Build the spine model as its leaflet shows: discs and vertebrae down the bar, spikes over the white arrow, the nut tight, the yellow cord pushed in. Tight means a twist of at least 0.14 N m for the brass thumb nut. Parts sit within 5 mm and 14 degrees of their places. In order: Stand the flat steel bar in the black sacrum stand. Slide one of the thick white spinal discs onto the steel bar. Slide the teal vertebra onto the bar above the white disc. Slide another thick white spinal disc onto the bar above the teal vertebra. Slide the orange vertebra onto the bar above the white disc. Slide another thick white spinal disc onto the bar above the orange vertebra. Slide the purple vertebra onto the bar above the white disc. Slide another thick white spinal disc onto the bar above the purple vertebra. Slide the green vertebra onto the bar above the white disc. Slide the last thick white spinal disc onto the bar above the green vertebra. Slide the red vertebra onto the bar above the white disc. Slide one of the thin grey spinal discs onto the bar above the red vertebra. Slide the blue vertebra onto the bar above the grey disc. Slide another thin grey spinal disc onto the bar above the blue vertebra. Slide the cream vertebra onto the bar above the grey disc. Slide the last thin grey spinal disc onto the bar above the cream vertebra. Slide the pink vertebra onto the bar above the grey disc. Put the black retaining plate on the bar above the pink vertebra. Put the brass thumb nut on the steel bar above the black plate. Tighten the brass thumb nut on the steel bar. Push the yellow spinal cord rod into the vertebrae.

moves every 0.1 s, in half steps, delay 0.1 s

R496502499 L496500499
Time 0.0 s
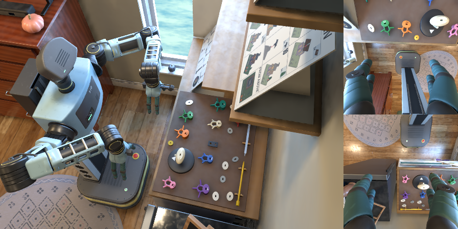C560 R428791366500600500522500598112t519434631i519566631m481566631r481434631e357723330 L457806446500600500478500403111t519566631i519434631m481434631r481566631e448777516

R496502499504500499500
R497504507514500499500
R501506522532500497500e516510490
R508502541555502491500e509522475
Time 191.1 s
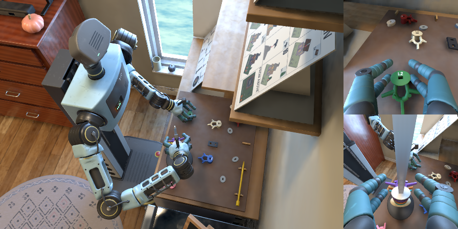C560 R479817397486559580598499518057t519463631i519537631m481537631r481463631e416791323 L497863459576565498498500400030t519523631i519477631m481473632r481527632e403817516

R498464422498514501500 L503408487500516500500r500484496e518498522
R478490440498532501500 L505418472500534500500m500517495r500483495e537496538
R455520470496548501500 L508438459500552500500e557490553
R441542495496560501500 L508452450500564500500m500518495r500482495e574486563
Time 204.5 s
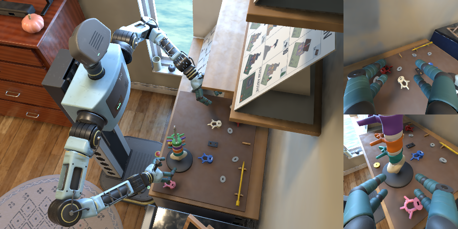C560 R465847378553565555572500430058t519463631i519537631m481537631r481463631e384768312 L527821456568551447439499421058t519537631i519463631m481463631r481537631e442800543

L569536527499430496500
L562538525499430498500e492586380
L562548525498434501500e503566384
L567556526499440504500e519548392
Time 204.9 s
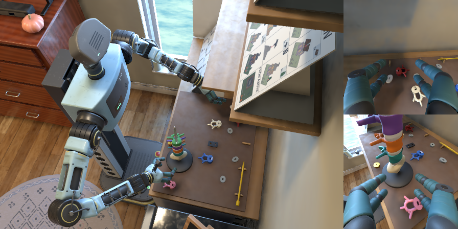C560 R465847378553565555572500430058t519463631i519537631m481537631r481463631e384768312 L540828462584550479476499403058t519537631i519463631m481463631r481537631e440816524

L575574532501454512500e536526414
L580586539503468518500e550508437
L578594544501478520500e554496455
L567592543501484520500e553492464
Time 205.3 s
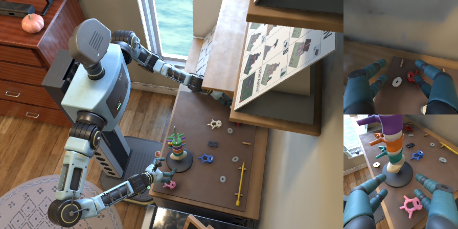C560 R465847378553564555572500430058t519463631i519537631m481537631r481463631e384768312 L554841468582557501502499400058t519537631i519463631m481463631r481537631e448818511

L546576535501488518500e542490472
L532554527502492514500
L514530515500494508500
L506512507
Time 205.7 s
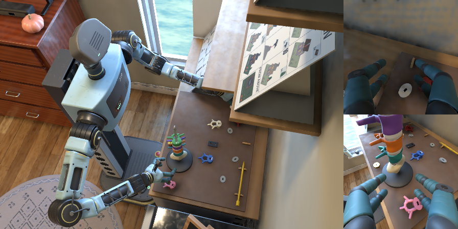C560 R465847378553564555572500430058t519463631i519537631m481537631r481463631e384768312 L562854474576565507509500400058t519537631i519463631m481463631r481537631e454817507

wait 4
L498500501
hold
L500500500
hold
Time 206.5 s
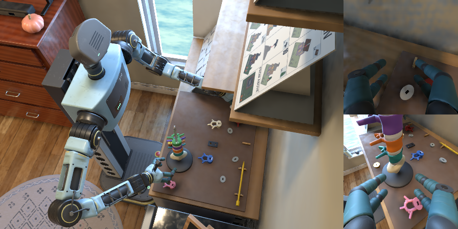C560 R465847378553564555572500430058t519463631i519537631m481537631r481463631e384768312 L563855475575566508510500401058t519537631i519463631m481463631r481537631e454817507

hold
hold
L498522501t500499500i500501500m500501500r500499500
L498544501t500496500i500507500m500507500r500493500
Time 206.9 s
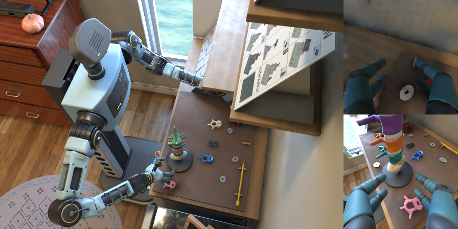C560 R465847378553564555572500430058t519463631i519537631m481537631r481463631e384768312 L563855474575566508510500401058t519537631i519463631m481463631r481537631e454817506

L498556501t500499500i500501500m500501500r500499500
L498550501t500496500i500506500m500506500r500494500
L494536502t500501500i500499500m500498500r500502500
L488520503
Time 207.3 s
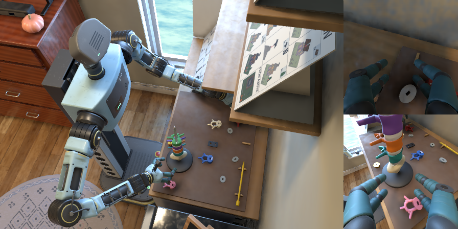C560 R465847378553564555572500430058t519463631i519537631m481537631r481463631e384768312 L563865474575566508510500401051t519534631i519467631m481467631r481533631e454818504

L480508501t500501500
L471502501
L465502501e477506516
L466500503
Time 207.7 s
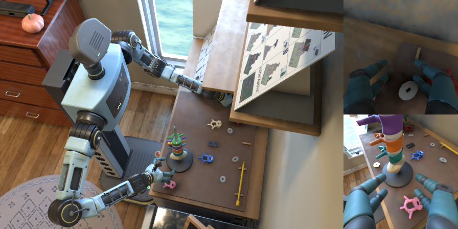C560 R465847378553564555572500430058t519463631i519537631m481537631r481463631e384768312 L559866474575566508510500401053t519535631i519465631m481465631r481535631e450819505

L471500501
L482500501
L494496500
L500488500
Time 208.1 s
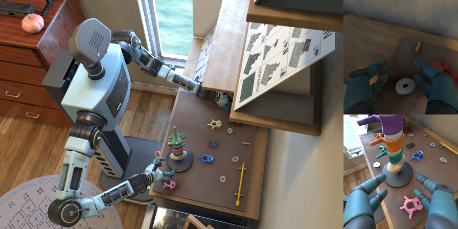C560 R465847378553564555572500430058t519463631i519537631m481537631r481463631e384768312 L555867474575565508510500401053t519535631i519465631m481465631r481535631e447819507

L499462498499500498500
L495440495501500496500
L483442490502498491500
L474458486501498487500
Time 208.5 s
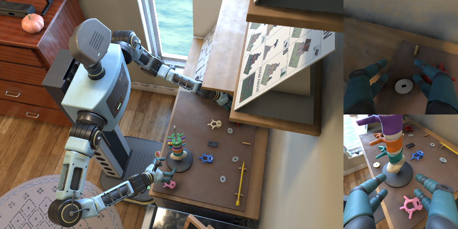C560 R465847378553564555572500430058t519463631i519537631m481537631r481463631e384768312 L555860474576564508510500401053t519535631i519465631m481465631r481535631e446820508

L476478488501498489500
hold
hold
hold
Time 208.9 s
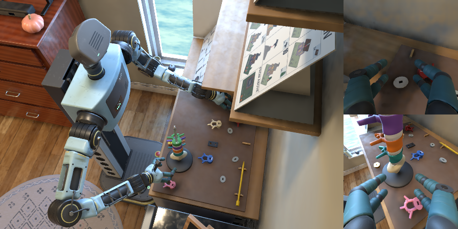C560 R465847378553564555572500430058t519463631i519537631m481537631r481463631e384768312 L551856472579560509511500401053t519535631i519465631m481465631r481535631e443821508

hold
L499506502500492500500
L499516502500486500500
L500530500500478500500e507504463
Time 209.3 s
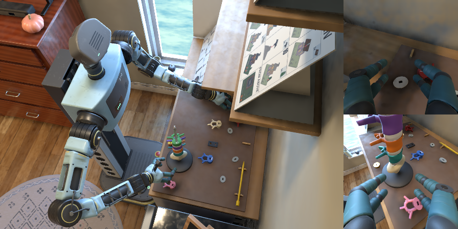C560 R465847378553564555572500430058t519463631i519537631m481537631r481463631e384768312 L551856472579560511514500401053t519535631i519465631m481465631r481535631e443821506

L498540501500474500500e510504458
L498542501499480498500
L498540501
L498530501
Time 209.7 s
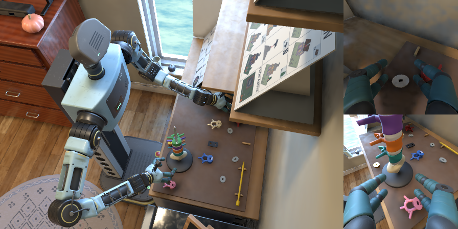C560 R465847378553564555572500430058t519463631i519537631m481537631r481463631e384768312 L552863472577560521527500404053t519535631i519465631m481465631r481535631e444822500

L497522503
hold
hold
hold
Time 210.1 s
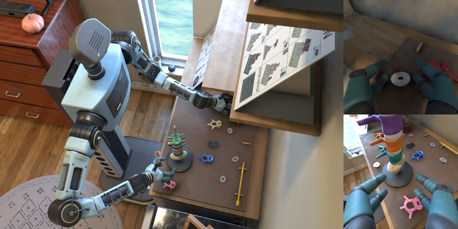C560 R465847378553564555572500430058t519463631i519537631m481537631r481463631e384768312 L551867472577559522527500404053t519535631i519465631m481465631r481535631e444822499

Lt500494500i500505500m500506500r500494500
Lt500490500m500511500r500489500
Lt500495500i500505500
Lt500495500i500505500m500505500r500495500
Lt500497500i500505500m500501500r500499500
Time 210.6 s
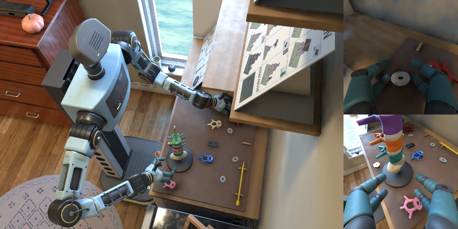C560 R465847378553564555572500430058t519463631i519537631m481537631r481463631e384768312 L551867472577560522527500404042t519528631i519470631m481471631r481529631e444822499

Lt500499500i500501500m500502500r500499500
Lt500497499i500505499m500507499r500493499
Lt500495498i500509497m500512497r500488497
Lt500493498i500512497m500515496r500485496
